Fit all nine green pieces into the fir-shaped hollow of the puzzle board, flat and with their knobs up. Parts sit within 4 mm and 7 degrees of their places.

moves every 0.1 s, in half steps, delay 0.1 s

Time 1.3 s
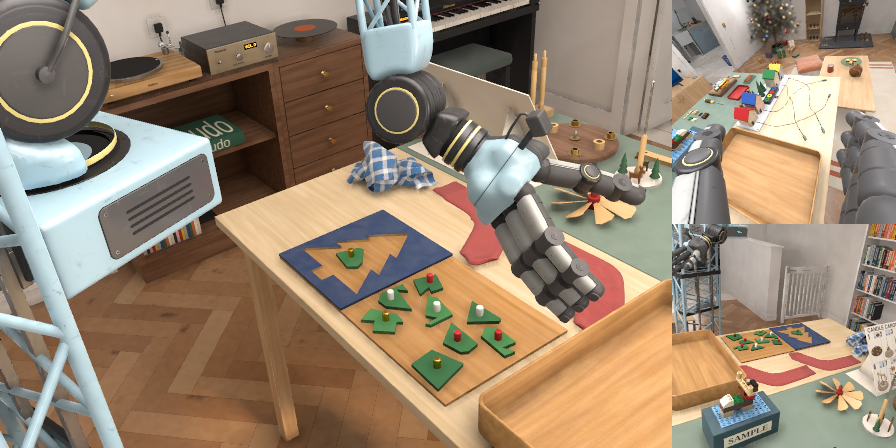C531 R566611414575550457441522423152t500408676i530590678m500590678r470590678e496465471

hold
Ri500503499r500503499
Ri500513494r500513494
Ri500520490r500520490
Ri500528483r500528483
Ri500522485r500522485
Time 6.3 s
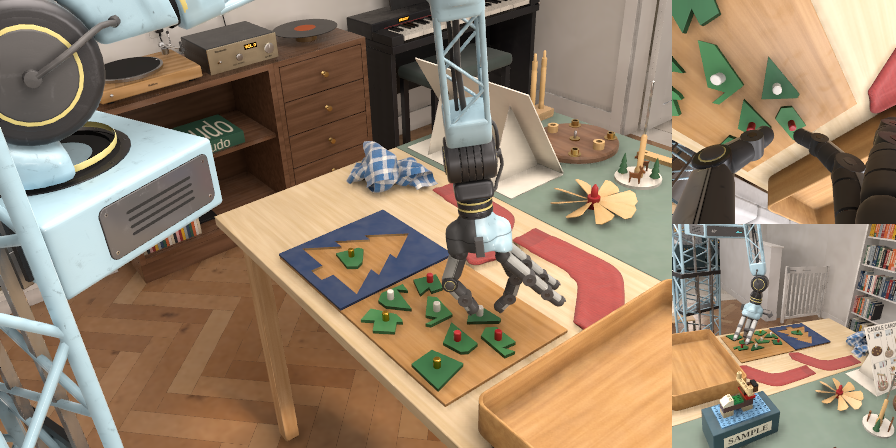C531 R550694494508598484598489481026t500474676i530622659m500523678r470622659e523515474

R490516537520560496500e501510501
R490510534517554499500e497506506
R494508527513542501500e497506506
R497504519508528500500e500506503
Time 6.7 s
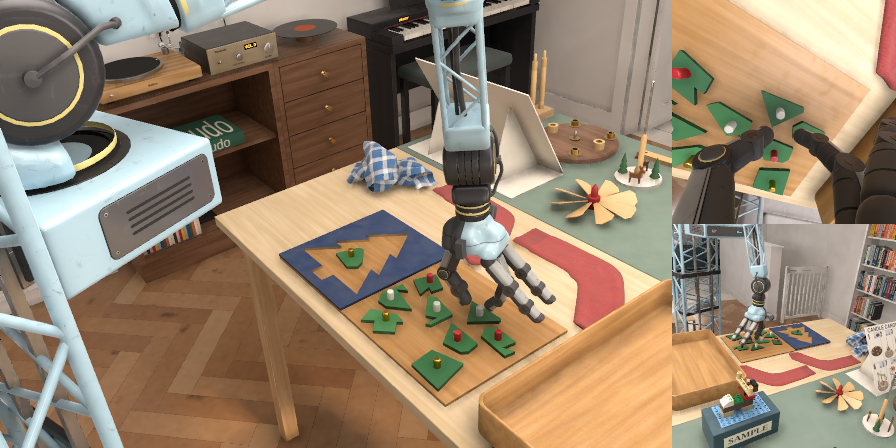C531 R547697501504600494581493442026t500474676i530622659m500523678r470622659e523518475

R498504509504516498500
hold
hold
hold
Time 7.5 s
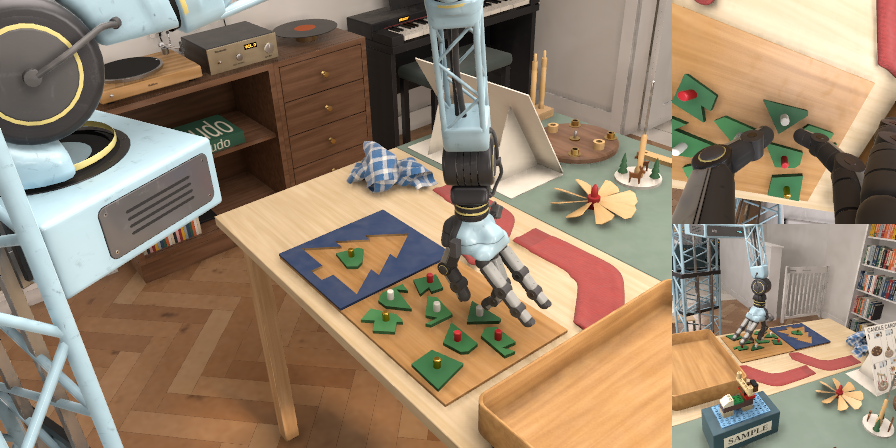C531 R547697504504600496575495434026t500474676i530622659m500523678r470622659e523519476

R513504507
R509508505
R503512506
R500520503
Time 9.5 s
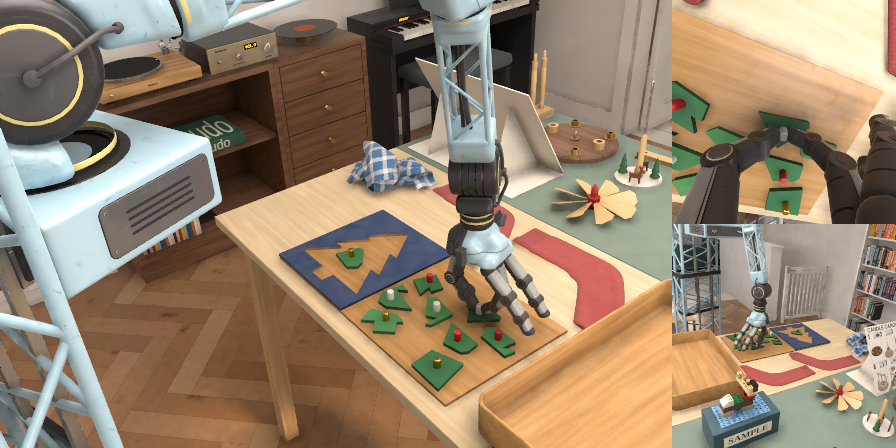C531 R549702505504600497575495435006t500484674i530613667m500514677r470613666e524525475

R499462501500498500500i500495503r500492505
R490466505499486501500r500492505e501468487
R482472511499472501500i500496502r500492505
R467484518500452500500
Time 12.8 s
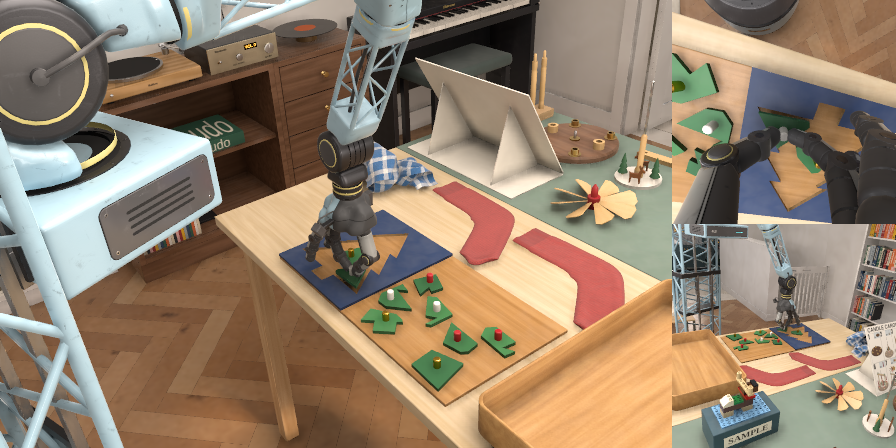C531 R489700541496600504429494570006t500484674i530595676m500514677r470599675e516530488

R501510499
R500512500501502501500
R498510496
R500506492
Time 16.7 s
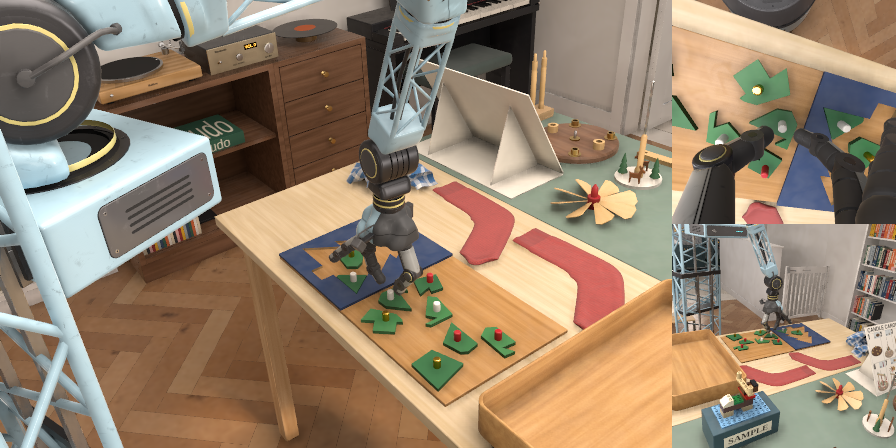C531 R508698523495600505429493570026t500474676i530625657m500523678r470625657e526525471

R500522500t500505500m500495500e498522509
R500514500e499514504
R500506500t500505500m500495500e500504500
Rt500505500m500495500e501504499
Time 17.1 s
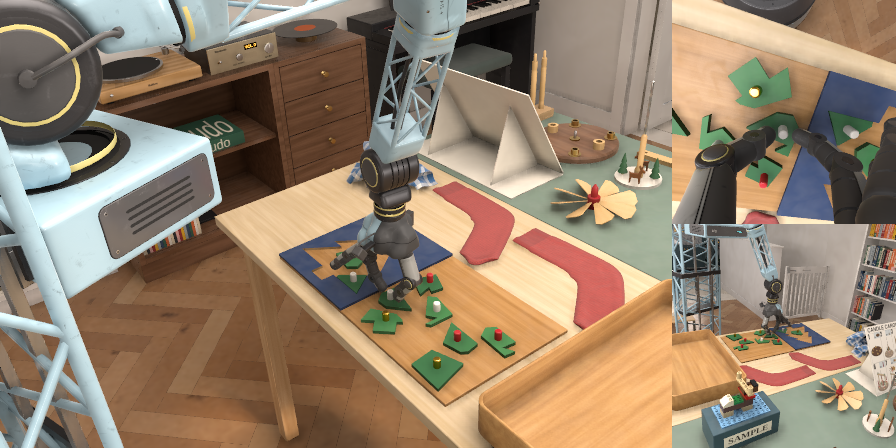C531 R508703523495600505429493570019t500478676i530625657m500520678r470625657e526529473

Rt500505500m500495500
Rt500505500m500495500
Rt500501500m500499500
Rt500509496i500497503m500485493r500496503
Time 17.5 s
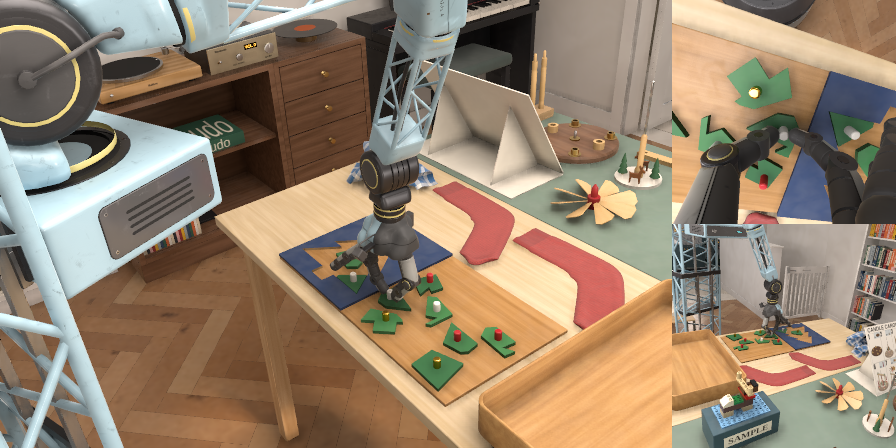C531 R508703523495600505429493570010t500482676i530625657m500516679r470625657e526529473

Rt500519491i500493506m500470484r500493506
R500498500t500526487i500493506m500461477r500493506
R500494500t500525487i500492506r500492506
R500488500i500492506r500492506
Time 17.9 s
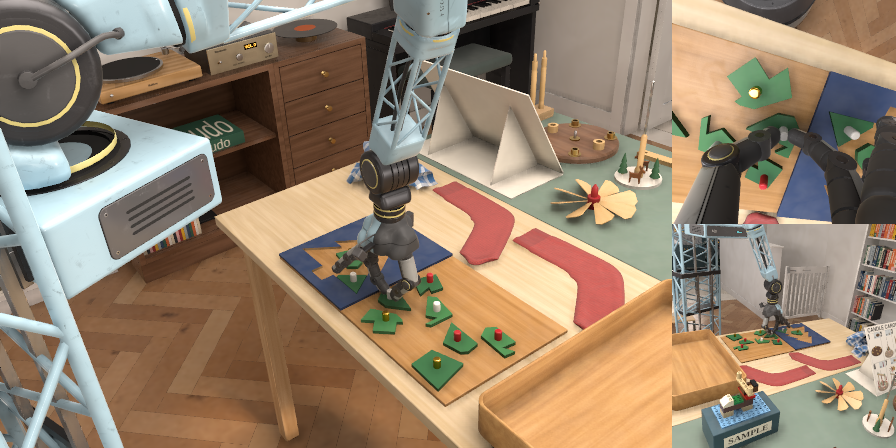C531 R508703523495600505429493570007t500484675i530618662m500514677r470618662e526529473

R500480500i500492506r500492506
R500470503i500492505r500492505
R500462506499502499500i500492505r500492505e498472496
R495466520499512499500i500493504r500492505e496480502
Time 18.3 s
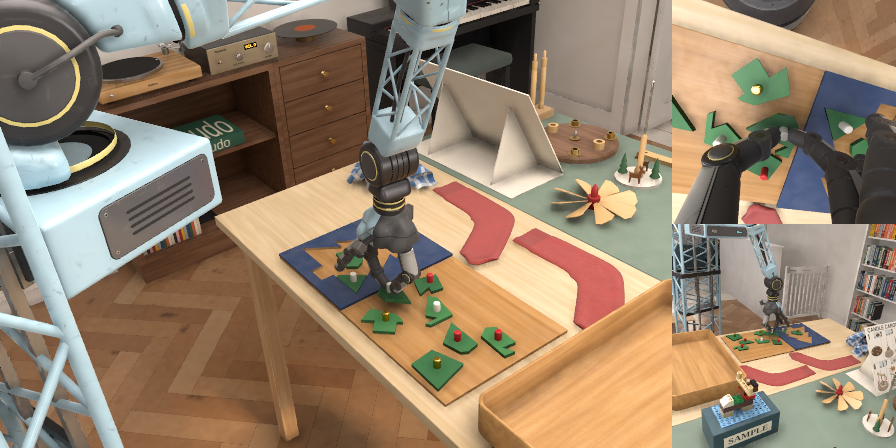C531 R508698523496600505429493570006t500484675i530608669m500514677r470608669e526526472

R495474541500522500500i500492504r500492505e491490513
R490486573501536501500r500492504e483502528
R489496593500548500500i500494503e474518546
R485502605499554501500i500494503
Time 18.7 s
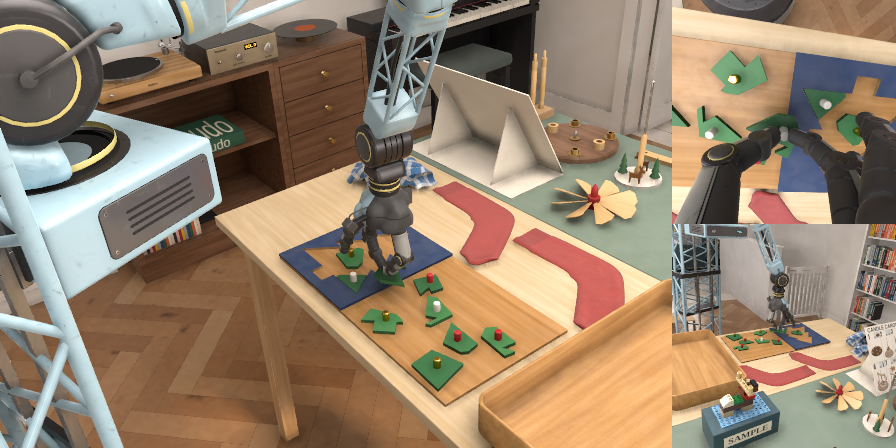C531 R506694534496600506444493583006t500484675i530600674m500514677r470599675e524523474

R485500611500556500500r500497501
R486504601500554500500
R487508591503546500500
R491518563503532500500
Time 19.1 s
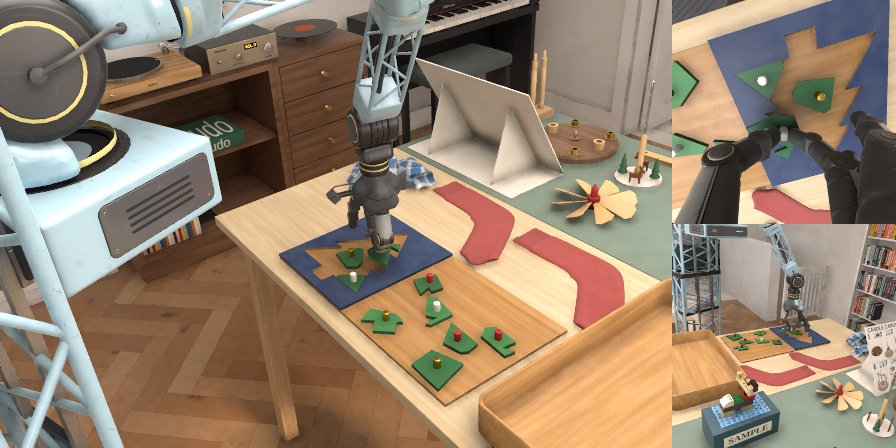C531 R504694555498600506480494598006t500484675i530595676m500514677r470595676e517529486

R496524534501518499500e483532525
R499524513501508499500
R499518504
R500510500
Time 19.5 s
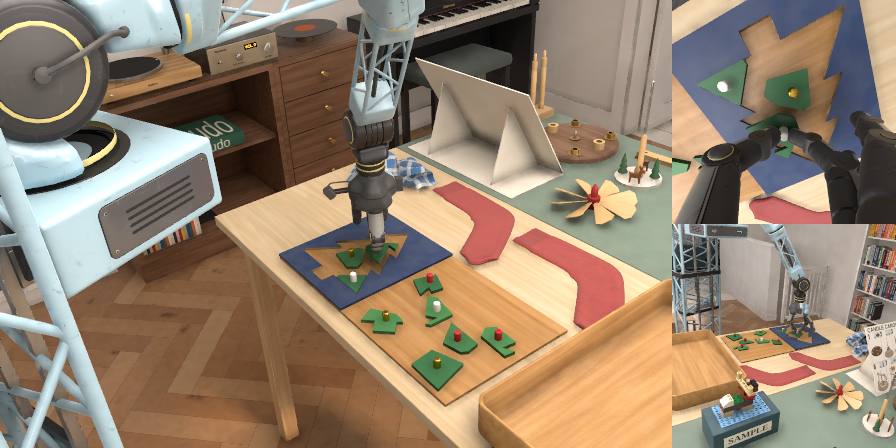C531 R503699562499600506492493599006t500484675i530595676m500514677r470595676e513535491

hold
hold
hold
R501504499503498500500
R501508499
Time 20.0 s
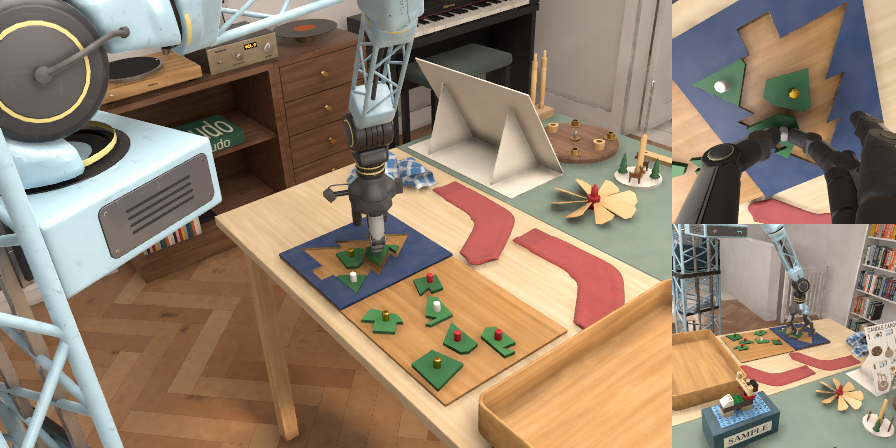C531 R503700562499600507492493599006t500484675i530595676m500514677r470595676e513536492

R500512497
R499512499500498500500
R500512494
R501508493
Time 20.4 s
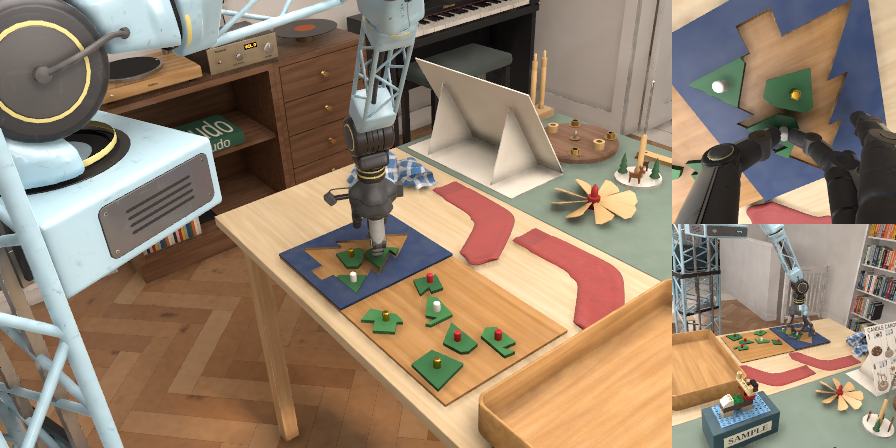C531 R503702562499600508491492599006t500484675i530595676m500514677r470595676e513537492

R503506494
hold
hold
R500500500
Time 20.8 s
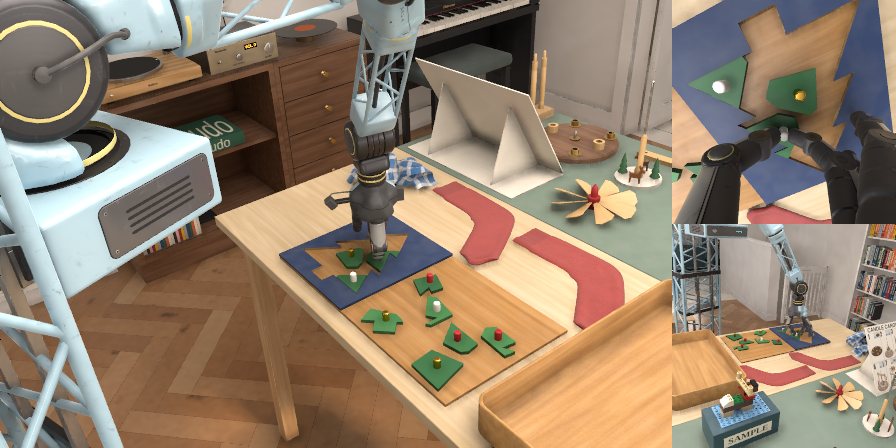C531 R503703561499600508490492599006t500484675i530595676m500514677r470595676e513538492

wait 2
Rt500513495m500479491
Rt500499500m500499500
Rm500501500
hold
Rt500500499m500500499
Rt500499500
Rt500498500m500501500
Rt500498500m500501500
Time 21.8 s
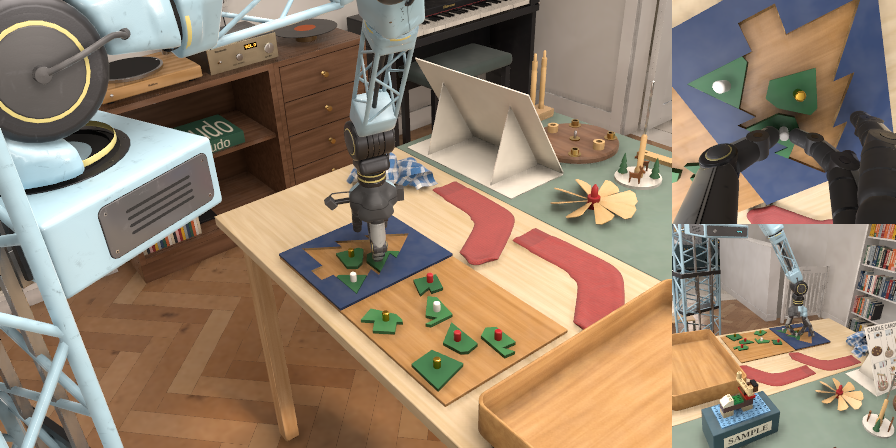C531 R503703561499600508490492599013t500481675i530595676m500517677r470595676e513538492

R500496500t500496500m500503500
R500488500t500494500i500514492m500506500r500514493
R500476500i500519489r500520489
R499466499t500496501i500520488r500520488
R494464500500508500500i500517488r500516489
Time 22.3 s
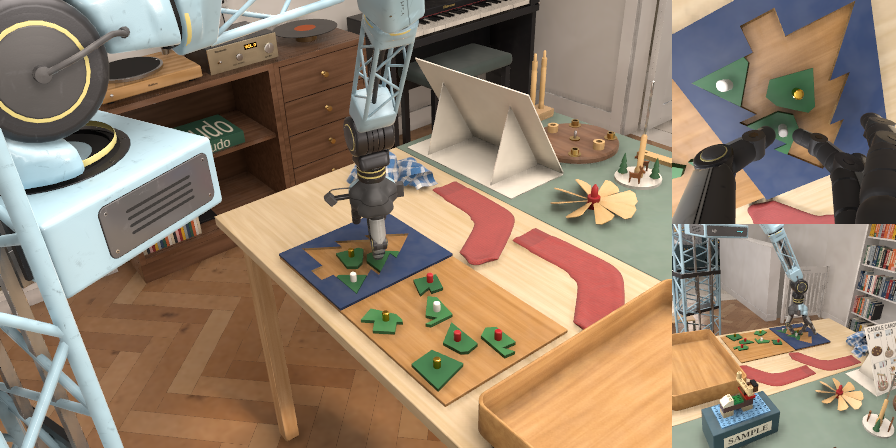C531 R503700561499600508490492599023t500476675i530609669m500522677r470610668e513536492

R487468505500518500500i500512491r500511491
R473480505497532500500r500507494e477476522
R461490510497548500500i500504497m500501501
R454498512497558500500r500502498
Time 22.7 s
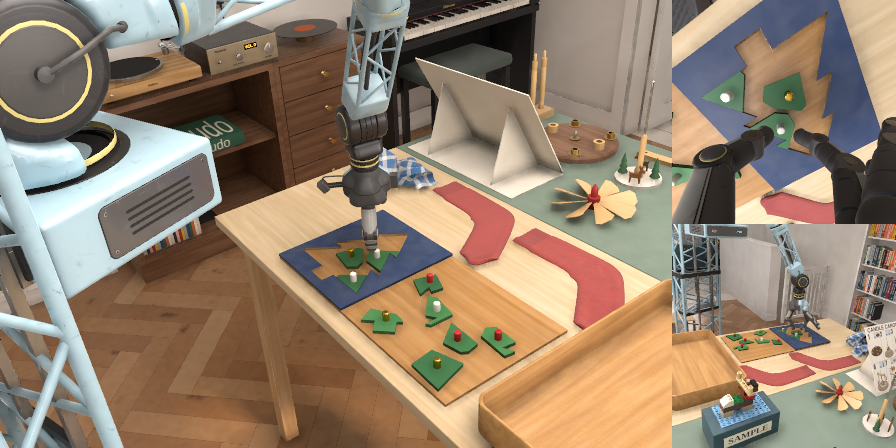C531 R499695561500600507507493599025t500474676i530624658m500523678r470623658e510529494

R452500513500562500500
R458504510500554500500i500501499r500501499
R469508507499538501500i500502498
R483508504497522500500
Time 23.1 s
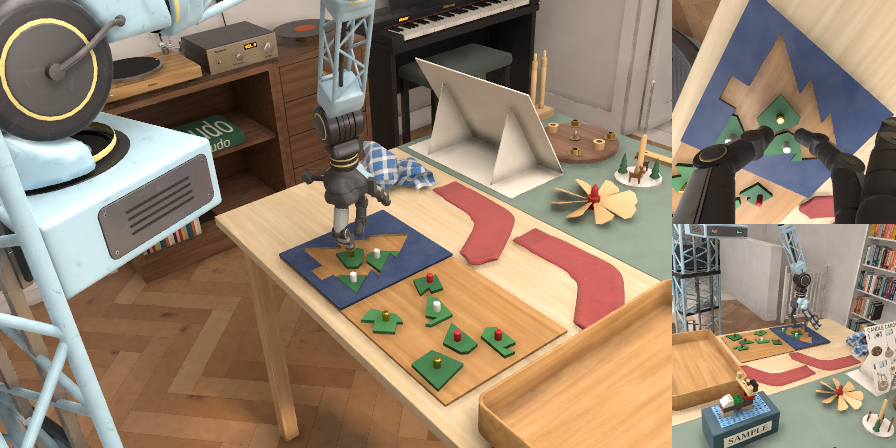C531 R490695564502600506545493589027t500474676i530623659m500524678r470624657e498524504

R493510502500510500500
hold
R500504500500500500500
R501500499
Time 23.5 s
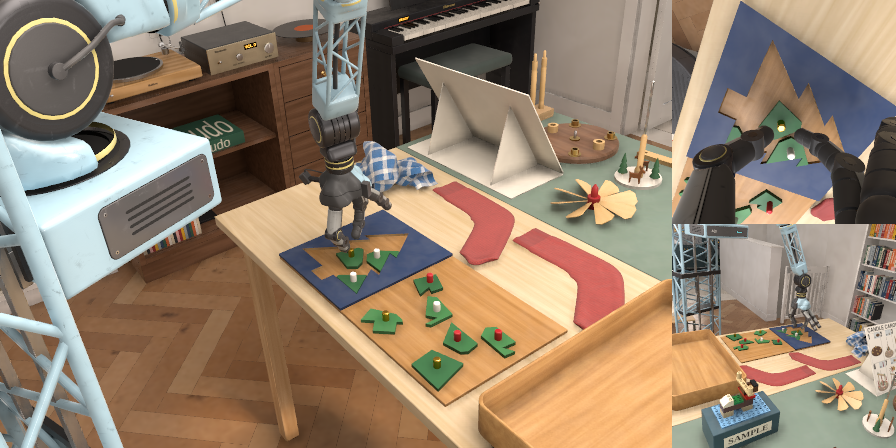C531 R488697564503600506551494586027t500474676i530623659m500524678r470624657e495525507

hold
hold
R499508499
R500516497
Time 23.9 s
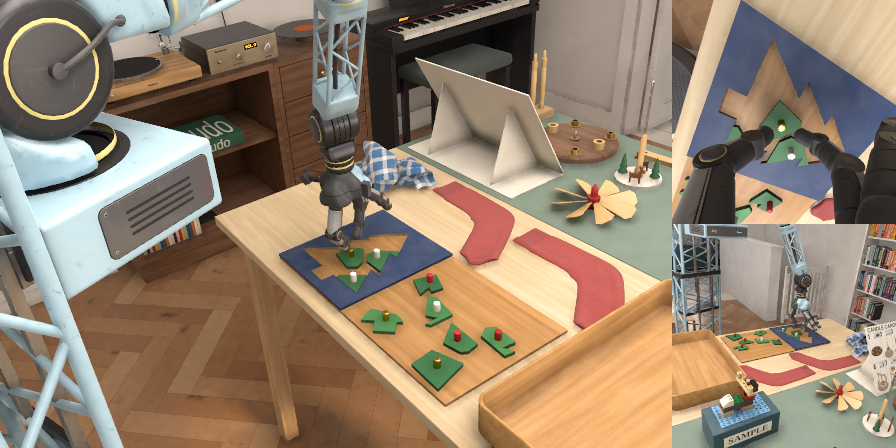C531 R489697564503600505551494586027t500474676i530623659m500524678r470624657e495525507

R500524497e501520501
R500524500t500502500i500502498m500497500e500522503
R500522500t500505500m500494500e500522503
R500514500t500505500
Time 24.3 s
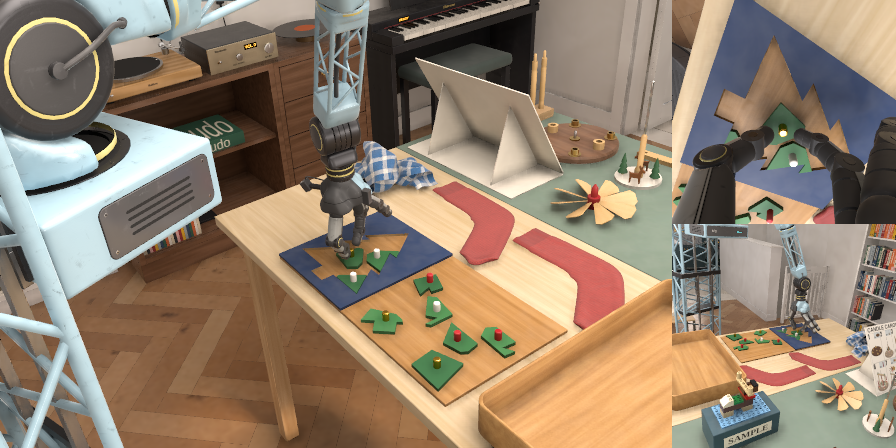C531 R488702564502600505551494586025t500475676i530622659m500523678r470624657e495529508

R499508499t500505500m500494500
Rt500505500m500494500
Rt500505500m500494500
Rt500505500m500494500
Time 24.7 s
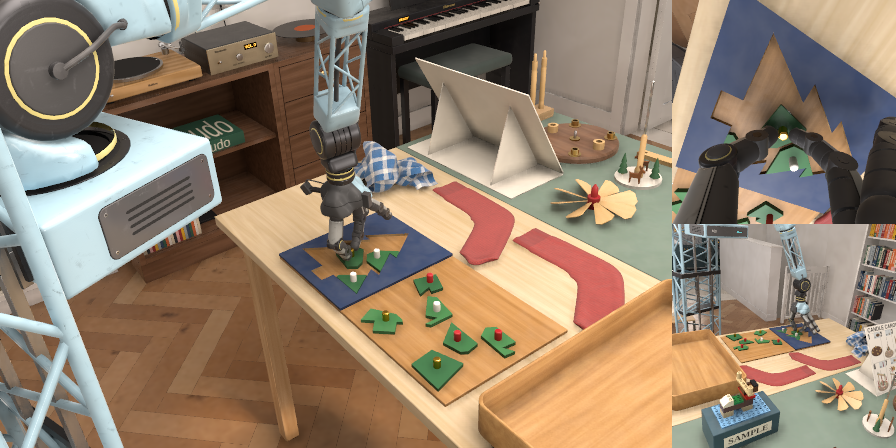C531 R488703564503600505551494586012t500481676i530622660m500516679r470624657e495531508

Rt500506498i500502498m500490496r500499501
Rt500515493i500499501m500476488r500494505
Rt500524487i500495504m500463477r500493506
R500498500t500526486i500492506m500461476r500492506
R500494500t500526487i500491506m500460476r500492506
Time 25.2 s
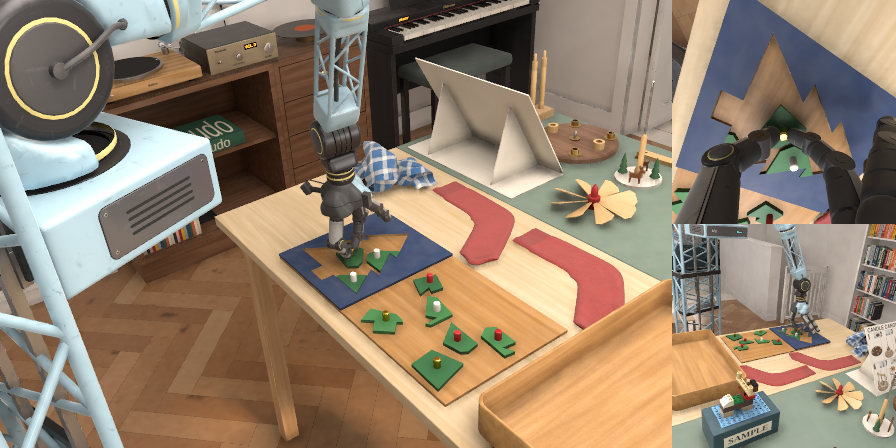C531 R488703564503600505551494586007t500483675i530618663m500513678r470619662e495531508

R500488500i500492506r500492506
R501480499i500492505r500492505
R501470499500498500500i500492505r500492505
R500464500500496500500r500492505
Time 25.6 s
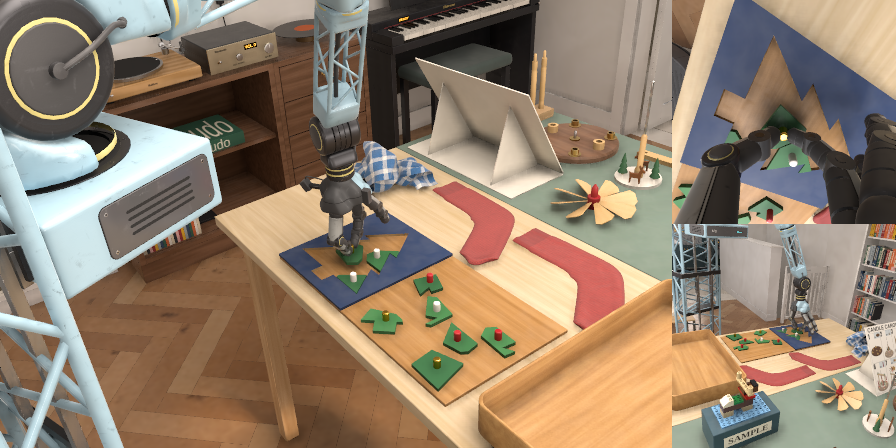C531 R488700564503600505551494586006t500484675i530608670m500513678r470609668e495529508

R500466500500484500500i500494503r500492505
R497474497500470500500i500494503r500492505
R498486496500448500500i500494503r500492504e533500473
R496494496500432500500i500495502r500495502e540512469
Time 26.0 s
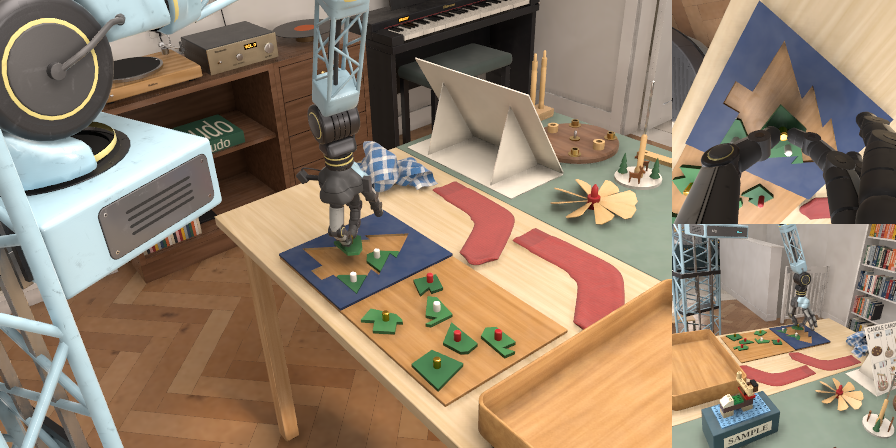C531 R488694563502600506538493592006t500484675i530600674m500513678r470600674e496523506

R495502493499422501500
R494500495499418501500i500496501r500498501
R495502493500416500500
R495500493500416500500e535526470
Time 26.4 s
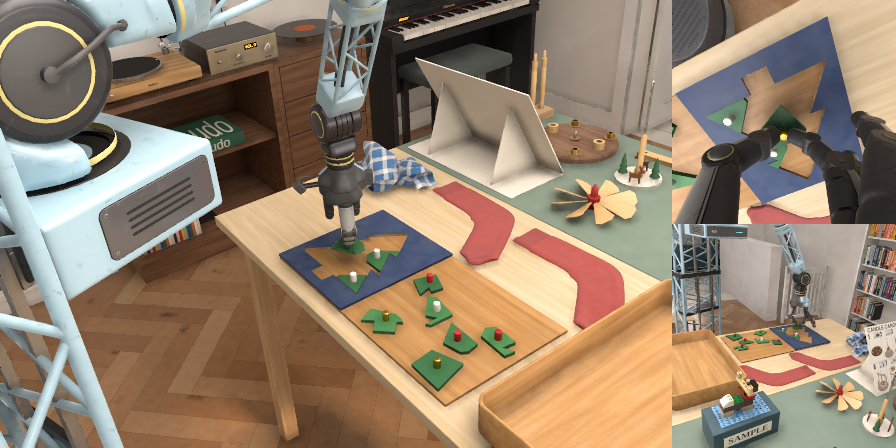C531 R487694562499600506483494598006t500484675i530595676m500513678r470596676e505527499

R495500493500418500500e537526466
R497500494500420500500e533524467
R495506493500424500500
R496508496500434500500
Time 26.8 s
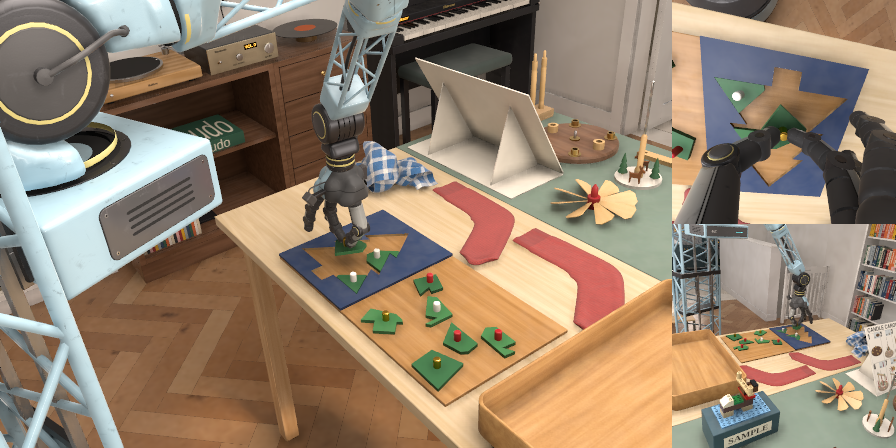C531 R486694561496600505431494572006t500484675i530594676m500513678r470595676e511532493

R496518496500454500500
R499524499501474501500
R501524499500488500500
R501518499
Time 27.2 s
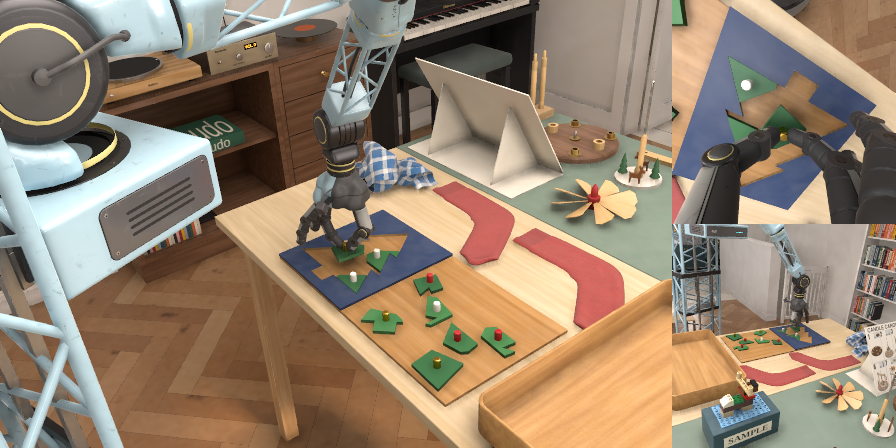C531 R486698560495600504413494549006t500484675i530594676m500513678r470595676e513537491

R500510500500500500500
hold
hold
hold
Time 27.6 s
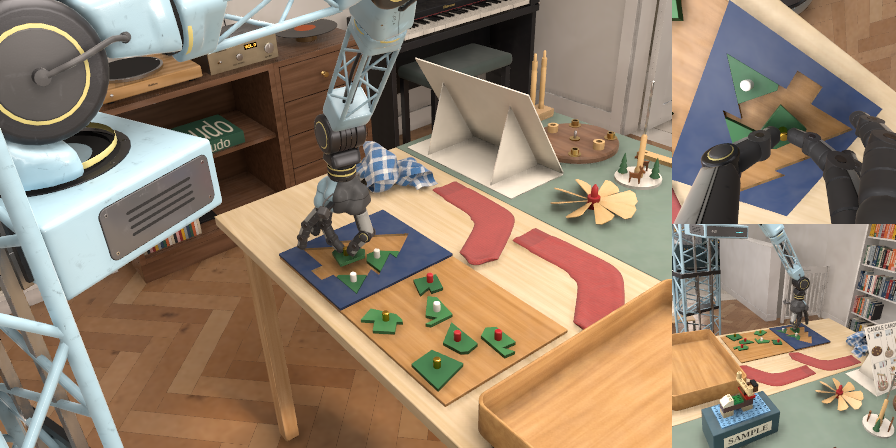C531 R486700560495600504413494549006t500484675i530594676m500513678r470595677e513539491

R500504500501502501500
R501508501503502506500
R503512500e515520484
R503512500
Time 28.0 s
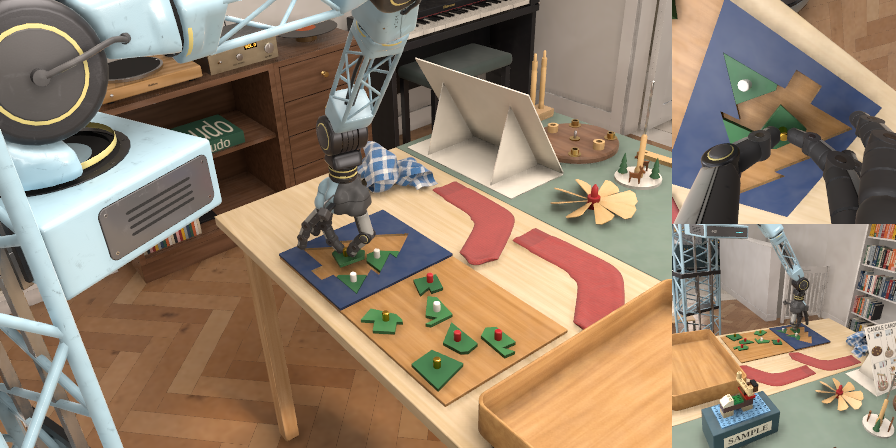C531 R486701561493600505413491549006t500484675i530594676m500513678r470595677e514540490

R501510501
R502506504
R503506503
hold
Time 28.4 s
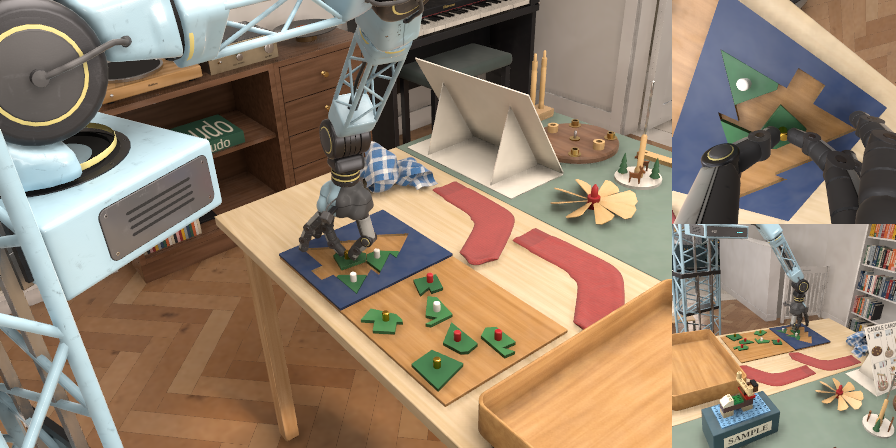C531 R487703561492600505413491549006t500484675i530594676m500513678r470595677e515543489

R500502500
hold
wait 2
Rt500513495m500478490
Rt500501500m500499500
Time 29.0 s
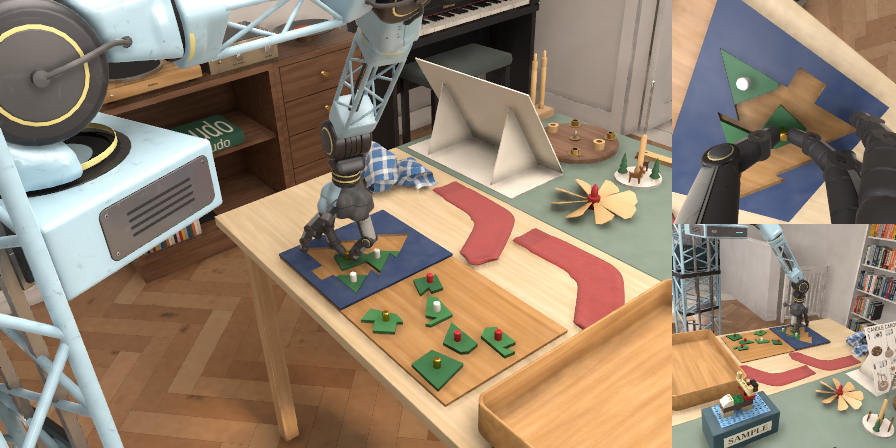C531 R487703561492600505413491549006t500484675i530594676m500513678r470595677e515544489

Rt500499500m500501500
hold
Rt500499499m500500499
Ri500502499m500500499r500502499
Rt500496500i500504498m500503500r500504498
Rt500496500m500504500
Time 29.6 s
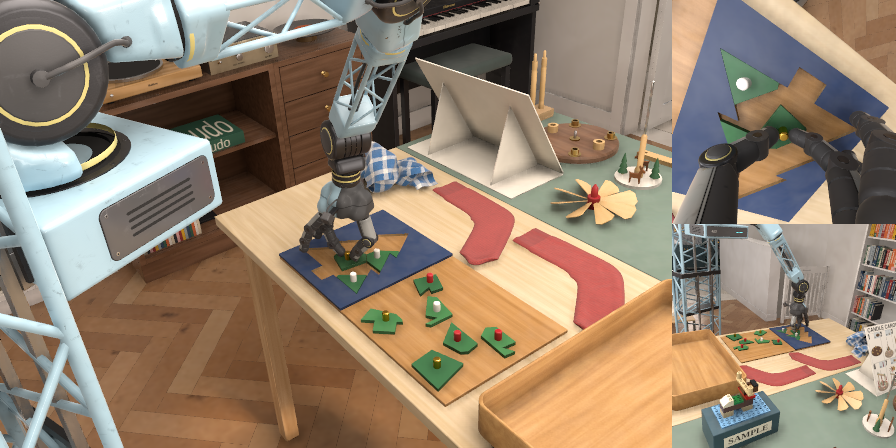C531 R487703561492600505413491549012t500481675i530595676m500516678r470595676e515544489

Rt500497500m500503500
Rt500499500i500514493r500514492
R500496500t500497500i500518490m500503500r500516490
R500488500i500516490m500504500r500516490
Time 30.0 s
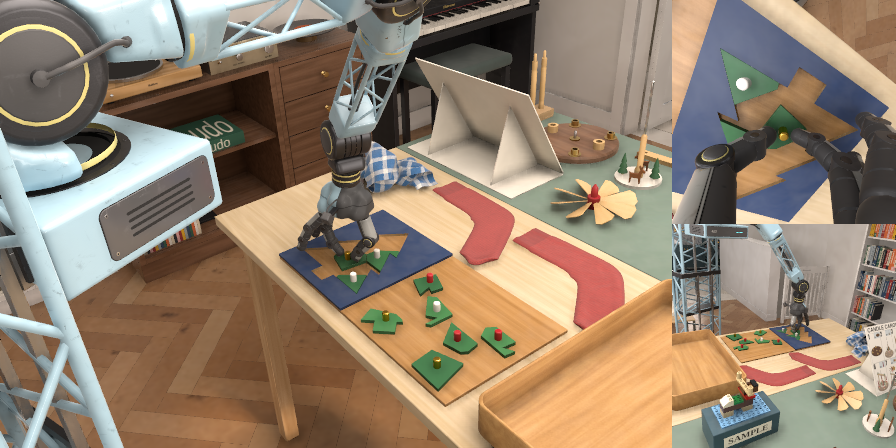C531 R487703561492600505413491549018t500478675i530604671m500520678r470605671e515544489

R501476499t500497501i500514490r500514490
R501468499500502500500i500510492r500511492
R508466491500508500500i500508494r500508494
R519472477500520500500t500499500e512466484
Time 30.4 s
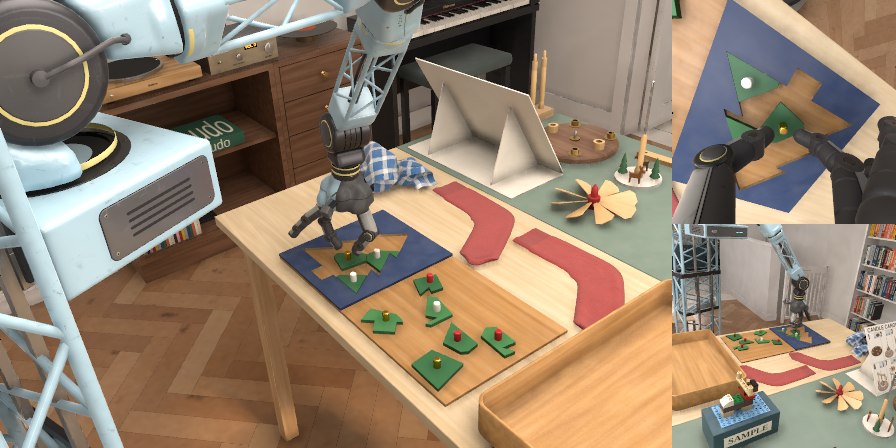C531 R487698561493600505414491550025t500475676i530621660m500523678r470622659e515540489

R538480456499538499500i500502498e519462474
R555492434497558500500r500501499
R567496421500572500500r500502498
R571500413499576499500
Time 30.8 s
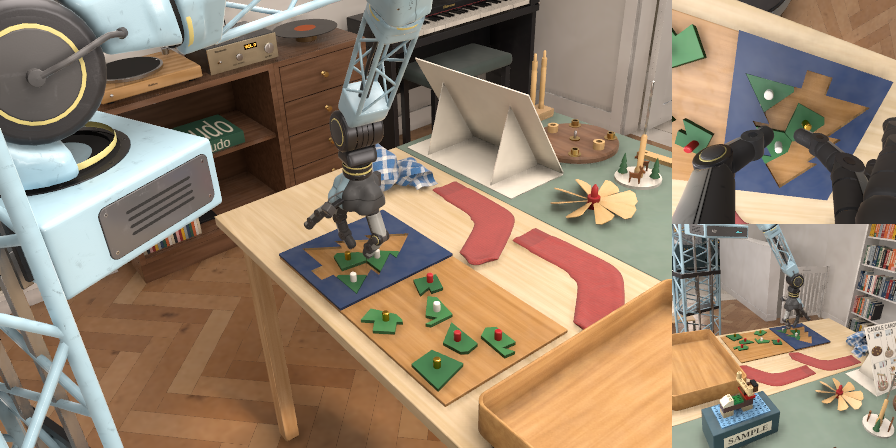C531 R496695551495600506434492574026t500474676i530624657m500523678r470623659e518532484

R573498415499578499500e510456477
R573500415497578500500e510464477
R574500413497578500500e508464480
R573498415497578500500r500503497e502464486
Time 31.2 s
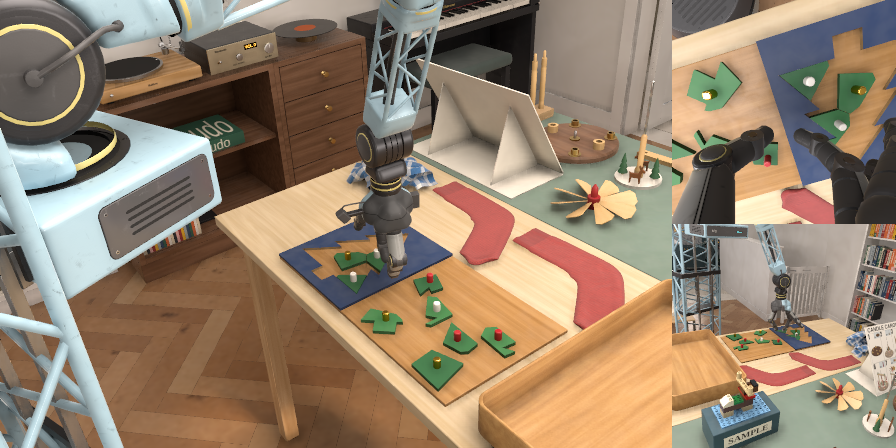C531 R511695533499600508483492598026t500474676i530624657m500523678r470623659e520522480

R570498415499576499500e504470484
R570500418499574499500e504480487
R559504429499562501500e505488488
R543508450499546501500e504496493
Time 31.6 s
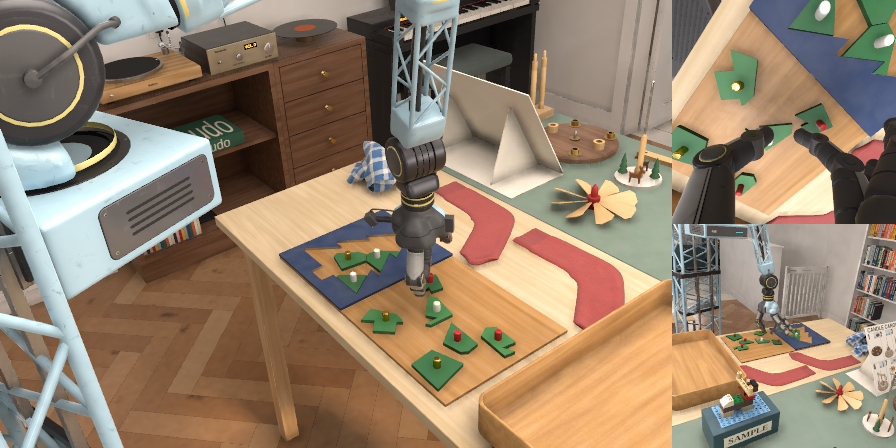C531 R525695516502600507536493593026t500474676i530624657m500523678r470622659e521516477

R524512471499528499500e503504497
R509512487499512499500e500508503
R503508497
hold
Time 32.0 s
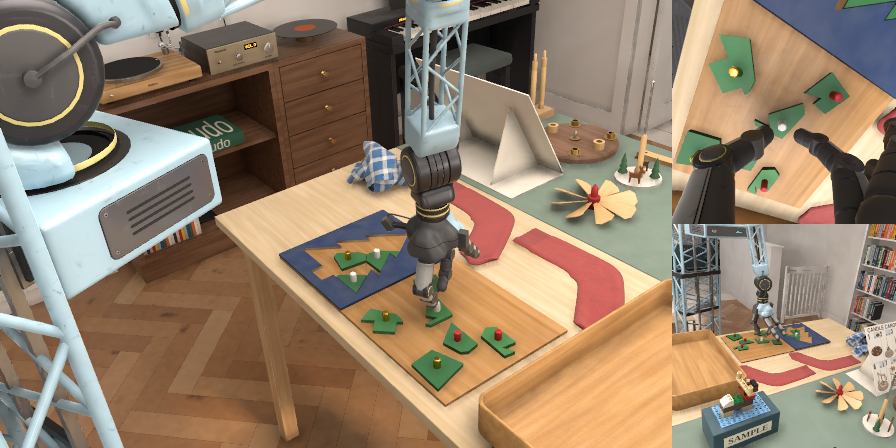C531 R530697511503600506551494586026t500474676i530624657m500523678r470622659e522517475

hold
hold
R500506500
R499514499
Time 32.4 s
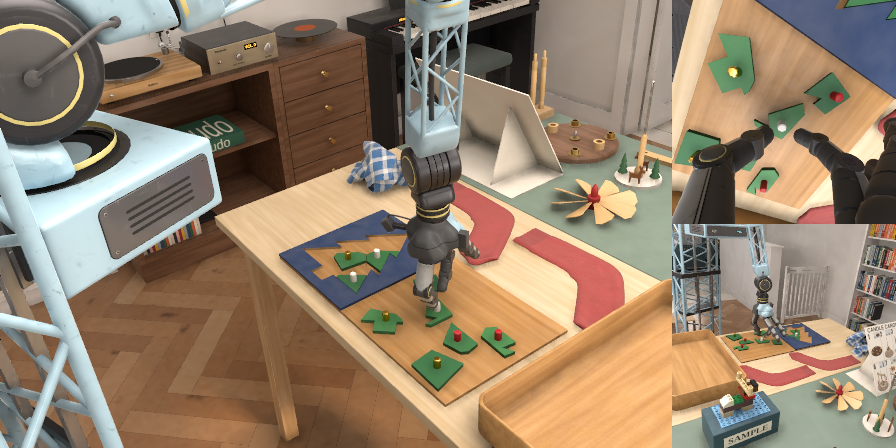C531 R530698511503600506551494586026t500474676i530624657m500523678r470622659e522517476

R499522499
R500524500t500502500m500498500r500502498
R500522500t500505500m500495500
R500514500t500505500m500495500
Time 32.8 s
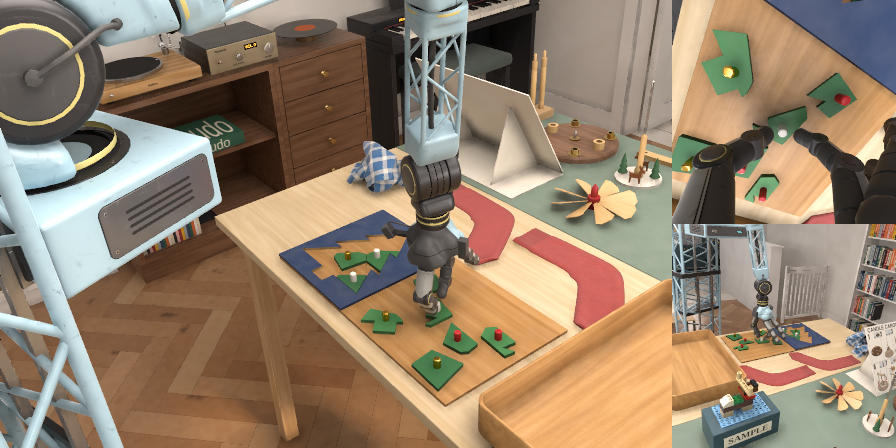C531 R530702511503600505551494586025t500475676i530624657m500523678r470622659e522521477

R500506500t500505500m500495500
Rt500505500m500494500
Rt500505500m500495500
Rt500505500m500494500
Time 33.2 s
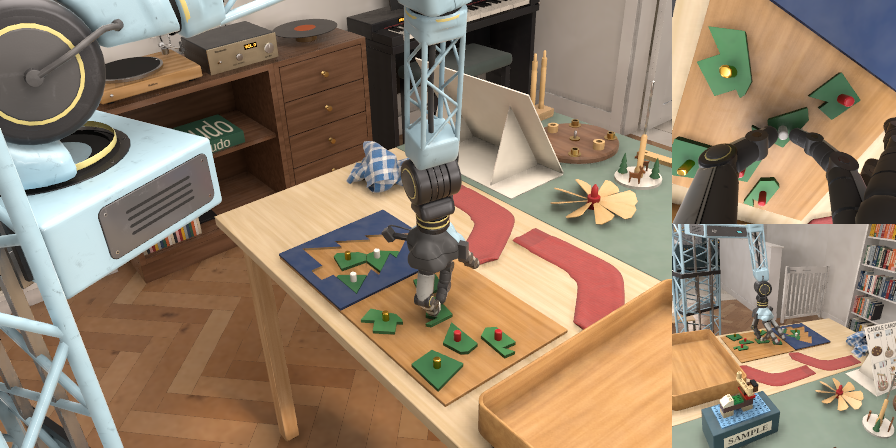C531 R530703511503600506551494586012t500480676i530624657m500516678r470621660e521522478

Rt500504498m500493497
Rt500514494i500496503m500478489r500500499
Rt500523488i500494505m500465479r500496503
Rt500526487i500492506m500462477r500493505
R500496500t500526487i500492506r500494505
